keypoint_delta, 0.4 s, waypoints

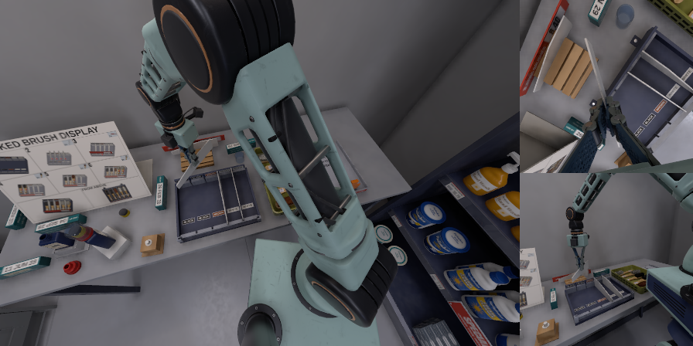R -241 551 398, -1 100 1, 90 1 -44, 2. Base. Camera 695, 0 85 53, 100 0 0

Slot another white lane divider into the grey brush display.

R527502433503500490498500509 B500500500
